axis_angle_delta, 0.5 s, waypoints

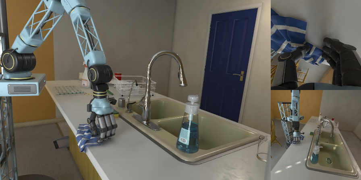R 467 -465 939, 1 -1 -100, 51 -86 1, 43, tips 0 -33 176, 30 33 178, 0 33 178, -30 33 178. Camera 341 -1307 1332, 32 93 -21, 95 -31 5

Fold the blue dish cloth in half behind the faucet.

position: -2.6 1.9 -0.3; rotation: 0.01 0.00 1.00 20.2; gripper: 4.7; thumb: 0.0 -0.5 0.1; index: 0.0 0.0 0.0; middle: 0.0 0.0 0.0; ring: 0.0 0.0 0.0
